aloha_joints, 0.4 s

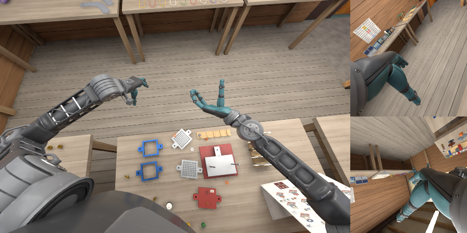R joints 58 48 -81 115 -45 4 -25, 519 29 482, 70 64 33, -36 70 -61, 96, tips 15 -12 123, 21 106 124, 4 106 125, -13 107 122. L joints -17 57 6 136 37 -74 36, 419 325 355, 0 0 -100, -100 0 0, 96, tips 15 12 123, 21 -106 124, 4 -106 125, -13 -107 122. Torso joints 666. Base. Camera 208 24 922, 30 15 -94, 44 -90 0
[-0.289, 0.987, 0.098, 2.380, 0.639, -1.284, 0.632, 1.00, 0.015, 0.012, 0.123, 0.021, -0.106, 0.124, 0.004, -0.106, 0.125, -0.013, -0.107, 0.122, 1.012, 0.846, -1.414, 2.009, -0.786, 0.069, -0.428, 1.00, 0.015, -0.012, 0.123, 0.021, 0.106, 0.124, 0.004, 0.106, 0.125, -0.013, 0.107, 0.122, 0.666, 0.000, 0.000, 0.000]

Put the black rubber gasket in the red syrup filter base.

[-0.288, 0.987, 0.096, 2.380, 0.638, -1.285, 0.633, 1.00, 0.015, 0.012, 0.123, 0.021, -0.106, 0.124, 0.004, -0.106, 0.125, -0.013, -0.107, 0.122, 0.741, 0.961, -1.226, 2.104, -0.305, -0.300, 0.016, 1.00, 0.015, -0.012, 0.123, 0.021, 0.106, 0.124, 0.004, 0.106, 0.125, -0.013, 0.107, 0.122, 0.666, 0.000, 0.000, 0.000]
